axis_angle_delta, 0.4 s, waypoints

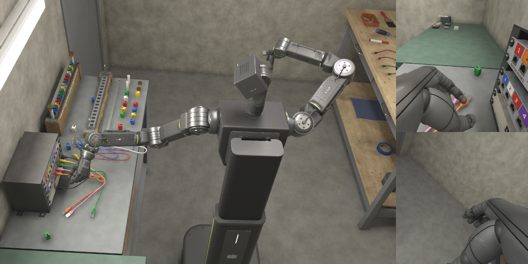R 545 -158 354, 0 0 -100, 100 0 0, 81, tips 13 -10 103, 18 89 104, 3 90 105, -11 90 102, -24 88 86. L -31 754 110, -22 65 -72, 95 32 -1, 10, tips 12 -24 104, 13 -56 106, 5 -36 58, -8 -34 52, -18 -34 46. Base. Camera -1159 343 1588, 70 -7 -71, -2 -100 8

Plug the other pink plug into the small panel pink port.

right position: 0.0 -0.1 0.0
left position: -8.1 -4.2 -7.3; rotation: 0.18 -0.07 0.98 13.7; thumb: 0.0 0.0 0.0; index: -0.1 0.1 0.0; middle: 0.0 0.0 0.4; ring: 0.0 0.0 0.2; little: 0.1 0.1 0.4
base: 0.0 0.0 0.0
